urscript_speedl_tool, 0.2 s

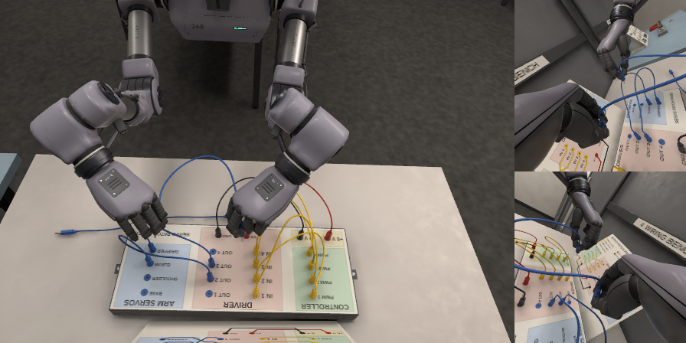R -168 584 322, 20 97 -14, 76 -25 -60, 3, tips 15 38 124, 22 59 125, 5 53 125, -11 51 122, -29 52 110. L -4 585 322, -20 97 -14, 76 24 61, 5, tips 15 -37 124, 21 -57 125, 5 -56 125, -12 -43 55, -28 -40 51. Base. Camera 839, 3 79 61, 100 -4 0

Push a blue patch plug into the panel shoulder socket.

speedl(in_tool([-0.046, 0.010, 0.003, 0.04, 0.12, 0.08]), a=5) # right
rq_move(255) # right
set_thumb([0.000, 0.000, 0.000]) # right
set_index([0.000, 0.000, 0.000]) # right
set_middle([0.000, 0.000, 0.000]) # right
set_ring([0.000, 0.000, 0.000]) # right
set_little([0.000, 0.000, 0.000]) # right
speedl(in_tool([0.033, -0.023, 0.002, -0.12, 0.11, 0.15]), a=5) # left
rq_move(255) # left
set_thumb([0.000, 0.000, 0.000]) # left
set_index([0.000, 0.000, 0.000]) # left
set_middle([0.000, 0.000, 0.000]) # left
set_ring([0.000, 0.000, 0.000]) # left
set_little([0.000, 0.000, 0.000]) # left
set_base([0.000, 0.000, 0.00])
